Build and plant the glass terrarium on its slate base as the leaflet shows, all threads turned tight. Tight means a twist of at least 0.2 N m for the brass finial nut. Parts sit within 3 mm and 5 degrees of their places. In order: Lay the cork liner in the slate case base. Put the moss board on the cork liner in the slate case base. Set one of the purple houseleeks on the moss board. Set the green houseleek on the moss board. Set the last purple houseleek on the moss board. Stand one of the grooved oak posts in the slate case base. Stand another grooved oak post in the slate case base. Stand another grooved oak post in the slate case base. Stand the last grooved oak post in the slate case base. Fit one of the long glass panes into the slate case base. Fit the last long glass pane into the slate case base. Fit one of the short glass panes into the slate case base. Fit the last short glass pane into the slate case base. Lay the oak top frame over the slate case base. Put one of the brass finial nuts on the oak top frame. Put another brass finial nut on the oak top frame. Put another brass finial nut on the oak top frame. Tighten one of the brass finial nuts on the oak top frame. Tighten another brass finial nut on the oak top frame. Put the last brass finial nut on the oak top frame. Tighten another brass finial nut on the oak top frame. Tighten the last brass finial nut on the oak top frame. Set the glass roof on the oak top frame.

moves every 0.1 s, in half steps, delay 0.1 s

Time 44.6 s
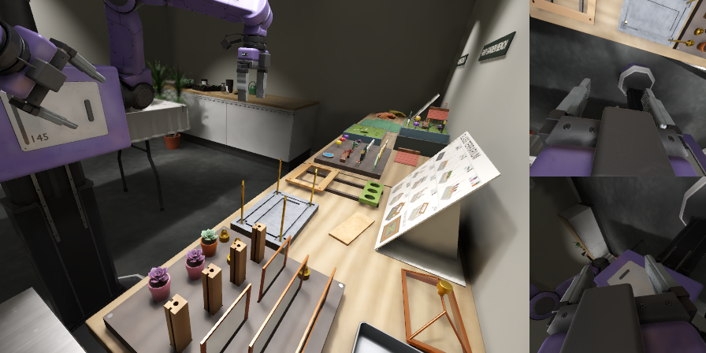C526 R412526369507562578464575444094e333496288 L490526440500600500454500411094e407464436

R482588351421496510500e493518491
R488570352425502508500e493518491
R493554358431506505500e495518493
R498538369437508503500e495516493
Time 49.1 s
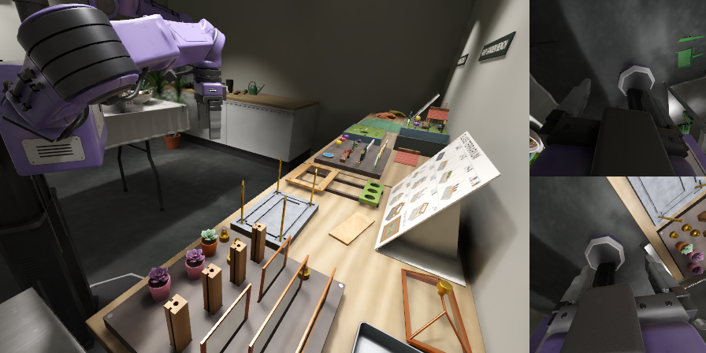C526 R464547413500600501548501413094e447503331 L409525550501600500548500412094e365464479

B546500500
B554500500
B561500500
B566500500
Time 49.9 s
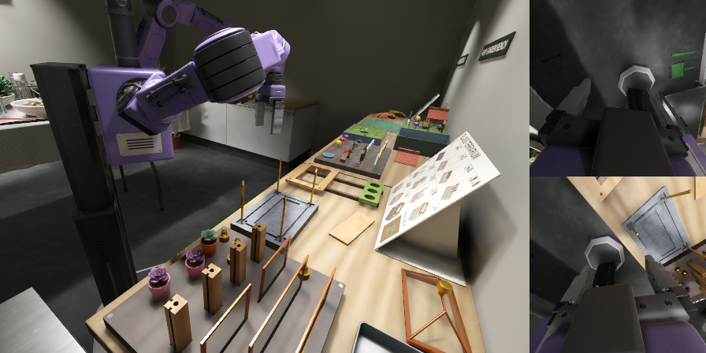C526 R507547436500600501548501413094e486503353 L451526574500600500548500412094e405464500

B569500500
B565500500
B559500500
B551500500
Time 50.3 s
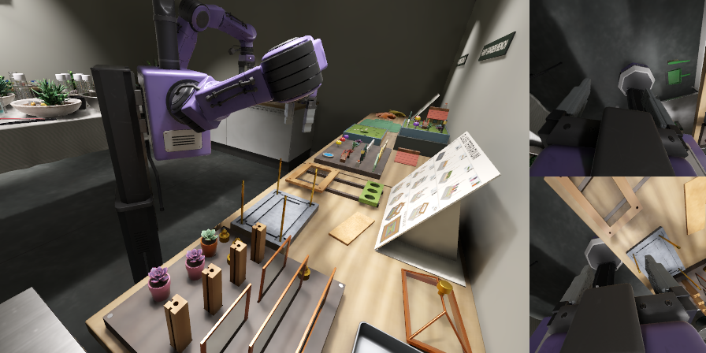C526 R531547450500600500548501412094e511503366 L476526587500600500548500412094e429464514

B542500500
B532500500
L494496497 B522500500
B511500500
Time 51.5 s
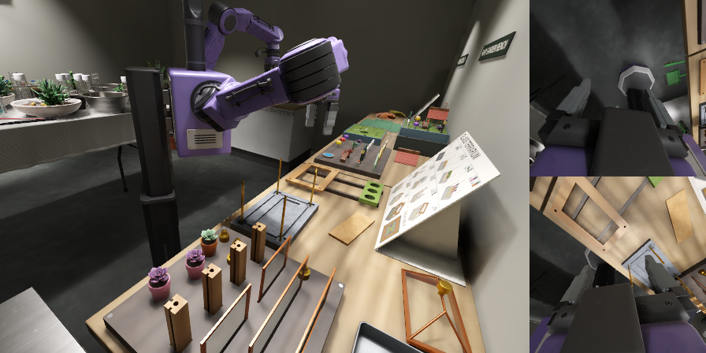C526 R545547443500600500536501407094e519503366 L509526587500600500536500407094e455464522

R498498498 L500498498 B500500429
R500500498 B500500423
B500500419
R498500498 B500500417
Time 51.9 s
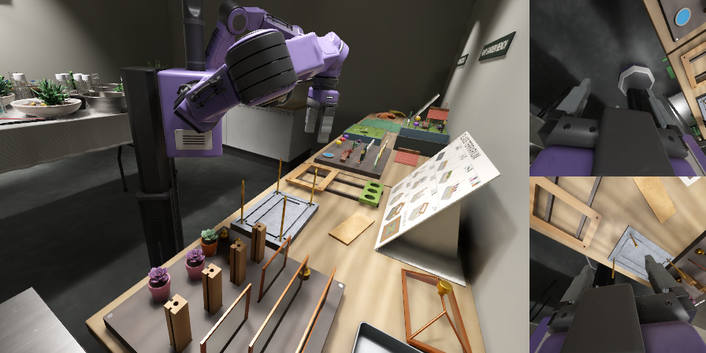C526 R538547420500600501517501401094e498503350 L532526568500600500517500401094e466464516

B500500414
B500500413
R498500500 B500500412
B500500413
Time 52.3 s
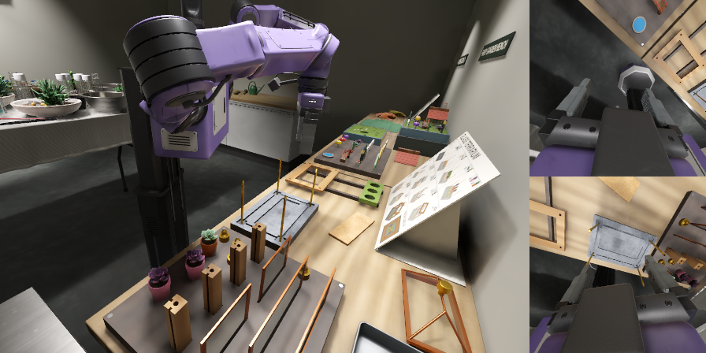C526 R525547395500600501493501400094e470503337 L554526540500600500493500400094e477464506

B500500415
B500500419
B500500424
B500500430
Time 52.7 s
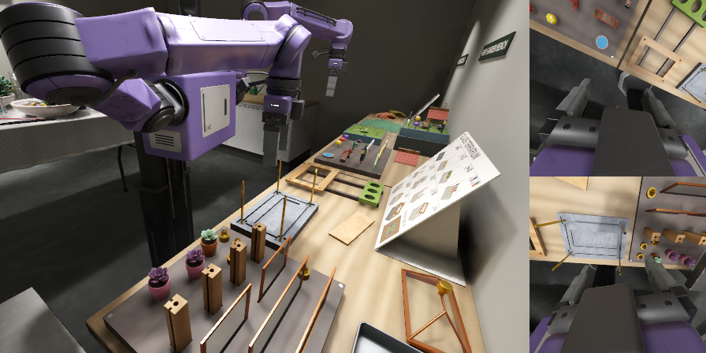C526 R506547374500600501470501405094e439503331 L569526509500600500469500405094e486464493

B500500437
L500500502 B500500444
B500500452
R502500502 B500500461
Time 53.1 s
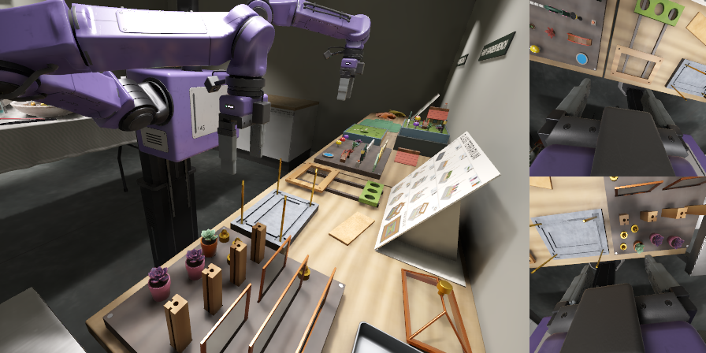C526 R490547363500600501454501411094e414503332 L575526484500600500453500412094e491464482

L500500504 B500500470
B500500480
B500500490
R504498502 L500500504
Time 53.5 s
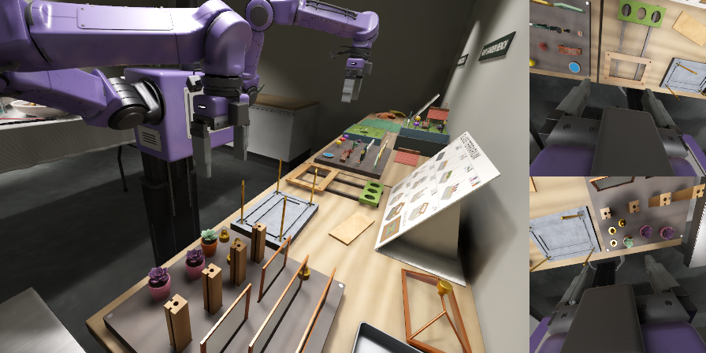C526 R482547358500600501447501415094e403503334 L576526473500600500447500415094e493464477

hold
hold
R500500500
hold
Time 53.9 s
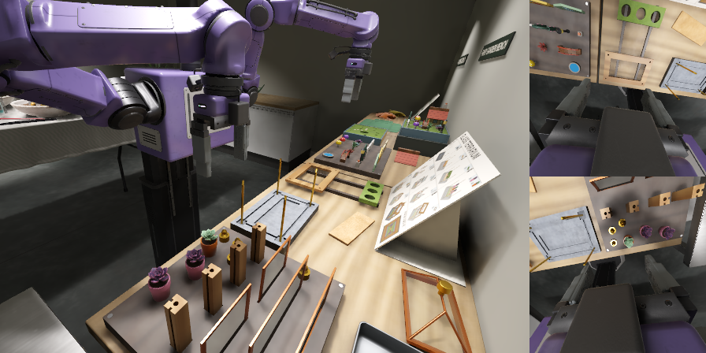C526 R482547359500600501447501415094e402503334 L576526473500600500447500415094e492464477

hold
hold
L500482496500512500480
L500472484500524500500
L500490448500546500500
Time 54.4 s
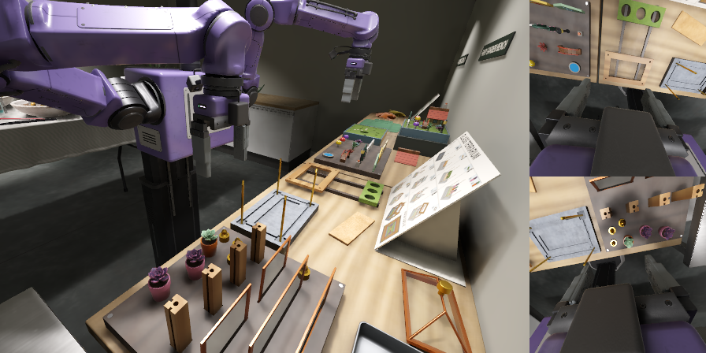C526 R482547358500600501447501415094e403503334 L576525473500600500446500416082e492464477

L498528407500564500500e511506493
L497566377500576500500e521510488
L499586361500578500500e535512494
L499594357500578500500e546520487
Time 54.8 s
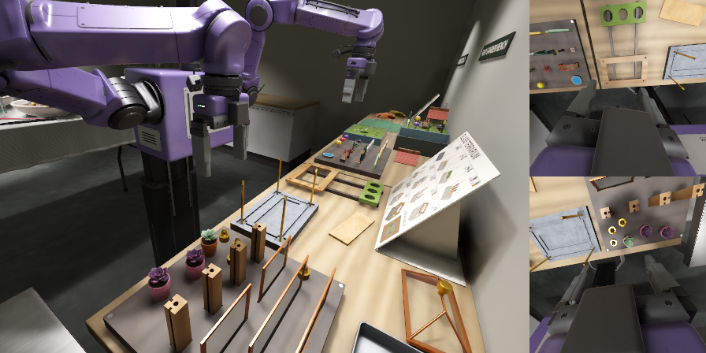C526 R482547359500600500447501415094e403503334 L576527462500600500424500435074e494464477

L499598359500578500500e558526488
L497598359498578500500e561536474
L497598357498578500500
L497598355498578500500
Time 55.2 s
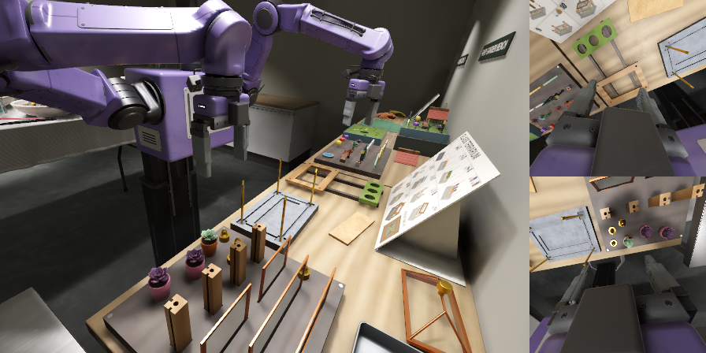C526 R482547358500600500447501415094e402503334 L576542440500600501404500473074e502468474

L497600355498578500500e566570451
L497604359498578500500e568582449
L498608365498578500500
L499620379498580500500
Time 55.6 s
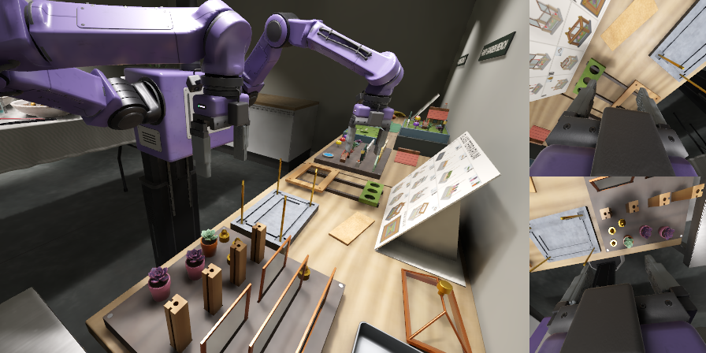C526 R482547358500600500447501415094e402503334 L575558417500600501401499515074e512478466

L499632397498582500500
L500634428498576500500
L499626454498566498500
L500598478498546498500
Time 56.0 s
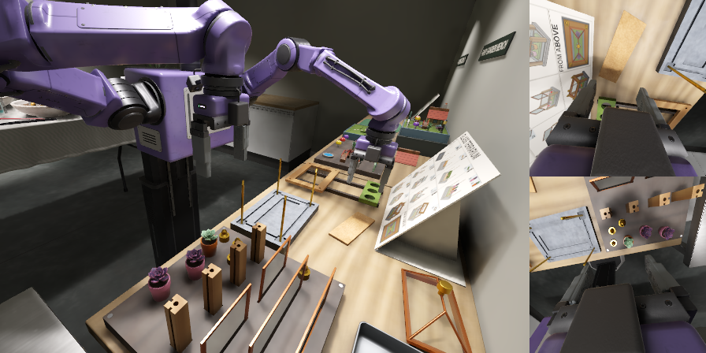C526 R482547358500600500447501415094e402503334 L575577400499600501417499556074e521495458

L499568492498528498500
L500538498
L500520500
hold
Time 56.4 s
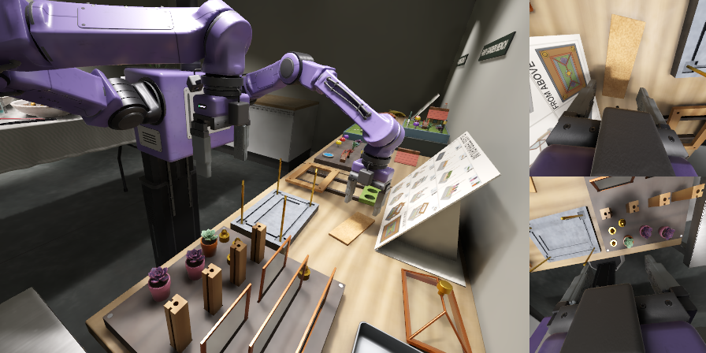C526 R482547358500600500447501415094e402503334 L575590397500600500430500572074e523503455

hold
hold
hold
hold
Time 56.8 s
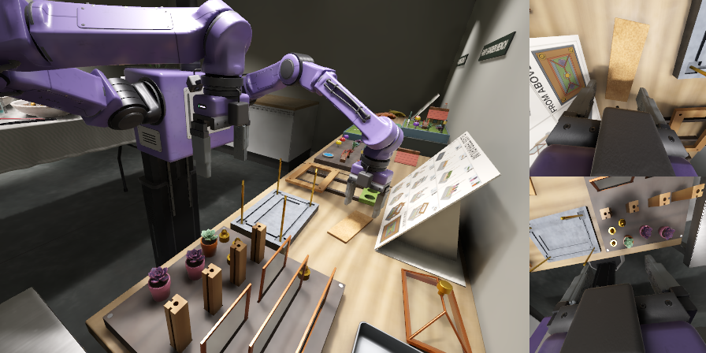C526 R482547358500600501447501415094e402503334 L575591397500600500431500572074e524504455

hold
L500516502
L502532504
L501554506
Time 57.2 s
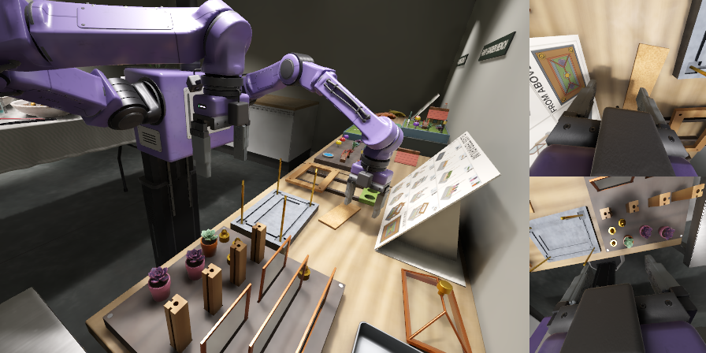C526 R482547358500600501447501415094e402503334 L575591397500600500431500572074e524504455

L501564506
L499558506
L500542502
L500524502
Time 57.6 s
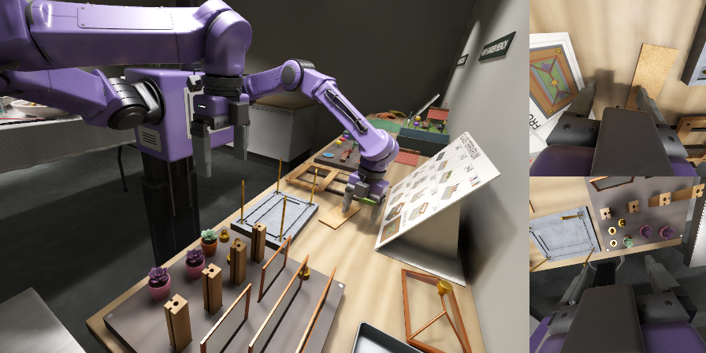C526 R482547358500600501447501415094e402503334 L575600398500600500431500572074e525508454

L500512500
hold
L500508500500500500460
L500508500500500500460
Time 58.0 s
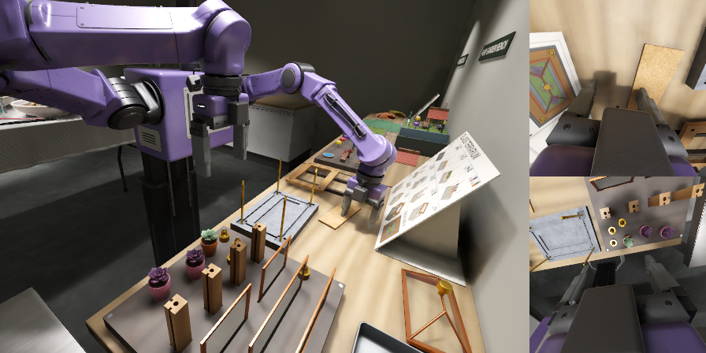C526 R482547358500600500447501415094e402503334 L575603398500600500431500572074e525510454

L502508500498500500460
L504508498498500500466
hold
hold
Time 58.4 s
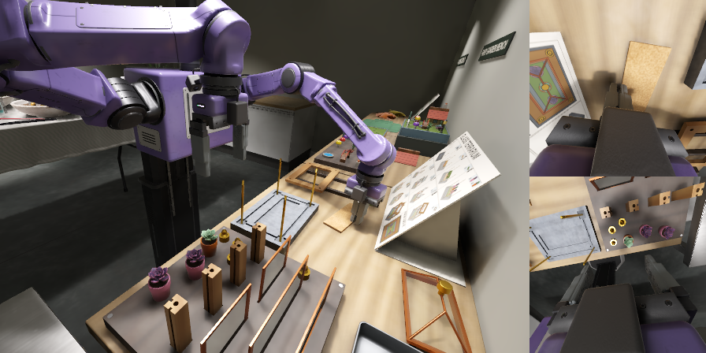C526 R482547359500600500447501415094e403503334 L575603398500600500431500572000e526510454

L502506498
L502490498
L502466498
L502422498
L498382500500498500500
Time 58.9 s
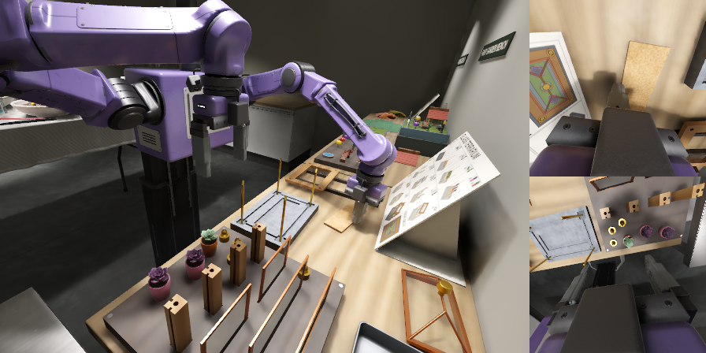C526 R482547358500600501447501415094e402503334 L575602398500600500431500572000e525509454

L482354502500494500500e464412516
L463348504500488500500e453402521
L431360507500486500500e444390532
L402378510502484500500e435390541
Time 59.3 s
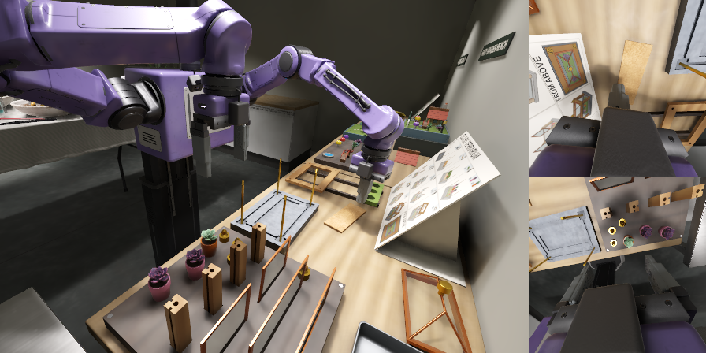C526 R482547358500600500447501415094e403503334 L573582398500600499429501570000e521496457

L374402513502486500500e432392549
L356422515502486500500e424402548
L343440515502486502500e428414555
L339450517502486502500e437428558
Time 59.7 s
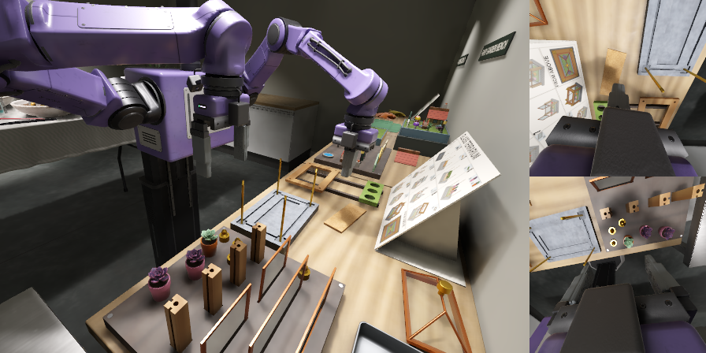C526 R482547358500600501447501415094e403503334 L556565400501600499423501564000e511479464

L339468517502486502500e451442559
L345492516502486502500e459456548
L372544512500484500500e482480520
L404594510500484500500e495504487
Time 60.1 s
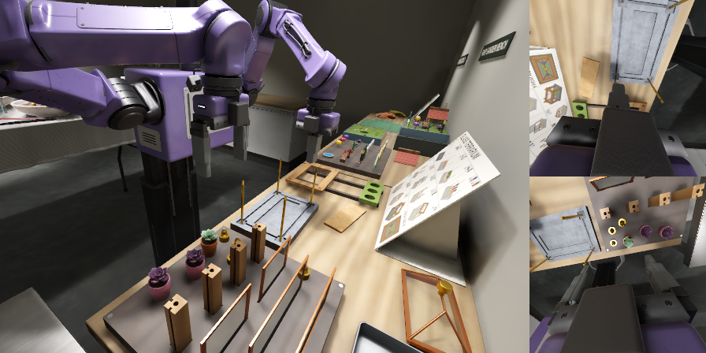C526 R482547358500600501447501415094e403503334 L532558402501600500419501558000e501469473

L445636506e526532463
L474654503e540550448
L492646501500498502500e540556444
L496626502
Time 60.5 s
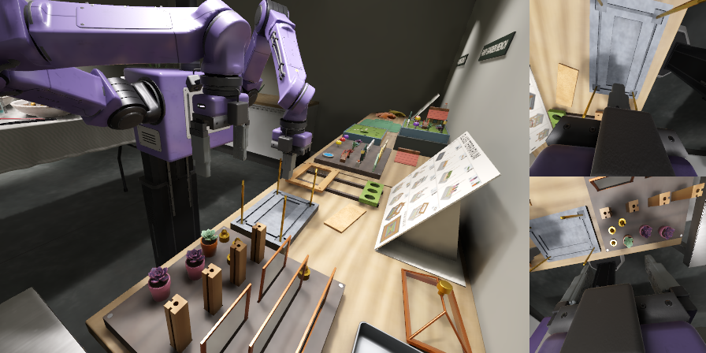C526 R482547358500600501447501415094e403503334 L520576403501600500415501552000e503471469

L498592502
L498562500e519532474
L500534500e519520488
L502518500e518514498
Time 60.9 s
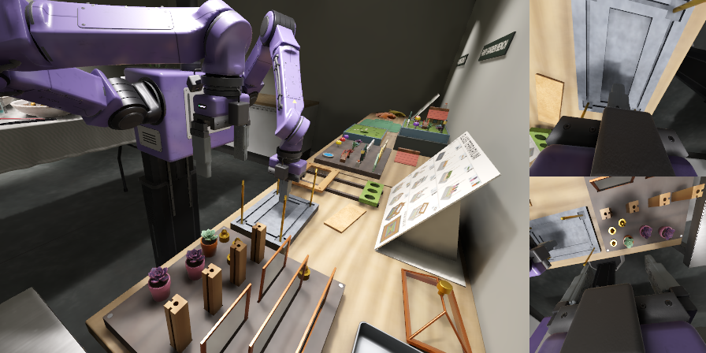C526 R482547358500600501447501415094e403503334 L519593403500600500415500552000e507479462

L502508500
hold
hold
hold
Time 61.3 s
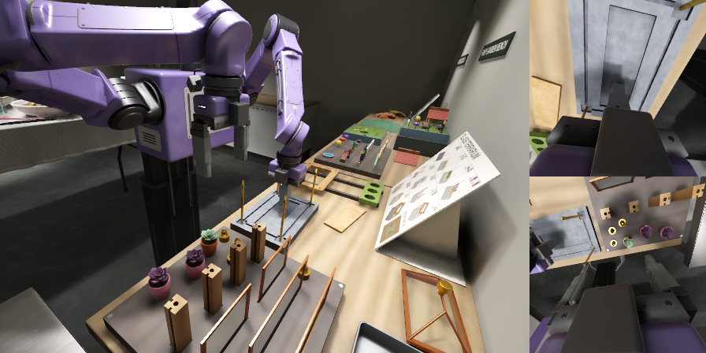C526 R482547358500600501447501415094e402503334 L520595403500600500415500552000e509480461

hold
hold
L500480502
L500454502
